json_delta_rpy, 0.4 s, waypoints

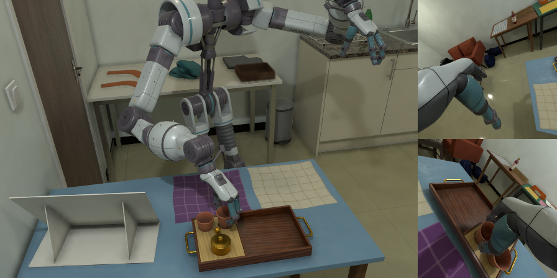R 680 -481 87, -1 -1 -100, 100 0 -1, 51, tips 22 20 153, 30 92 155, 5 91 154. L 689 190 507, 0 0 -100, -100 0 0, 119, tips 22 14 152, 30 -130 154, 6 -130 154. Base. Camera 1432 -1080 944, -70 51 -50, 60 80 -4

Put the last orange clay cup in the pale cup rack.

{"right": {"position": {"x": 0.1, "y": 0.0, "z": -10.5}, "grip": 0.31, "thumb": {"thumb_x": 0.7, "thumb_y": 12.7, "thumb_z": -1.6}, "index": {"index_x": -0.2, "index_y": -8.1, "index_z": -1.2}, "middle": {"middle_x": 0.2, "middle_y": -4.1, "middle_z": -0.6}}, "left": {"position": {"x": 0.0, "y": 0.1, "z": -0.2}}}
